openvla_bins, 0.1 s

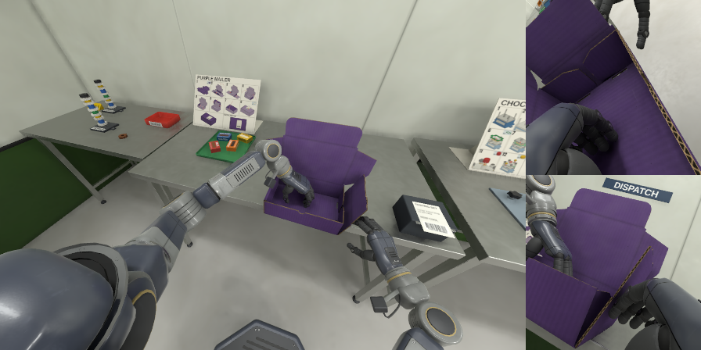R 279 186 549, -29 -2 96, 6 -100 0, 58, tips 15 10 125, 20 82 125, 4 84 125, -12 85 122, -28 87 110. L 123 101 658, 0 73 68, -97 -15 17, 51, tips 15 -17 124, 21 -84 125, 4 -80 125, -12 -83 121, -27 -86 109. Base. Head 17 43. Camera 1337, 0 -74 -68

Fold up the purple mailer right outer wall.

127 121 128 145 119 132 157 128 128 128 128 128 128 128 128 128 128 128 128 128 128 128 128 128 128 128 128 128 146 128 128 128 128 128 128 128 128 128 128 128 128 128 128 128 128 128 128 128 128
